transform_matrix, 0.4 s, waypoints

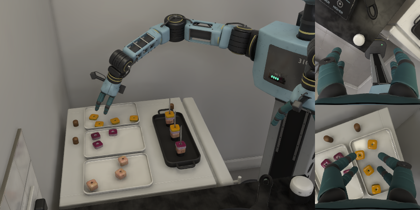R 529 -558 89, 23 -32 -92, -81 -58 0, 47, tips 19 -32 131, 19 31 131, -19 32 131, -19 -32 131. L 399 163 284, 0 0 -100, 0 -100 0, 112, tips 19 66 131, 19 -66 131, -19 -66 131, -19 66 131. Base. Camera 1164 384 837, -59 -59 -56, -70 71 -1
right matrix: 0.534 -0.813 0.231 0.529 -0.748 -0.582 -0.320 -0.558 0.394 -0.002 -0.919 0.089; gripper: 0.047; thumb: 0.019 -0.032 0.131; index: 0.019 0.031 0.131; middle: -0.019 0.032 0.131; ring: -0.019 -0.032 0.131
left matrix: 1.000 0.000 -0.001 0.399 0.000 -1.000 0.002 0.163 -0.001 -0.002 -1.000 0.284; gripper: 0.112; thumb: 0.019 0.066 0.131; index: 0.019 -0.066 0.131; middle: -0.019 -0.066 0.131; ring: -0.019 0.066 0.131
base: 0.000 0.000 0.000

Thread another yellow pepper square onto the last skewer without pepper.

right matrix: 0.479 -0.851 0.218 0.556 -0.778 -0.526 -0.344 -0.633 0.407 -0.005 -0.913 0.047; ring: -0.019 -0.032 0.132
left matrix: 1.000 0.000 -0.002 0.399 0.000 -1.000 0.001 0.163 -0.002 -0.001 -1.000 0.284
